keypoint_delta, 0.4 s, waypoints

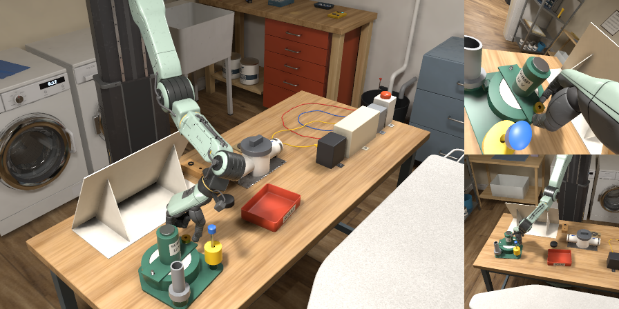R -141 893 1005, 1 100 0, -99 1 10, 18, tips 19 30 149, 20 83 151, 8 52 89, -14 49 80. Base. Camera 1819, -1 53 85, 100 1 0

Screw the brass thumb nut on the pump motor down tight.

R501500497494500502502500502t500503500i500496500m500500500r500500499 B499500500
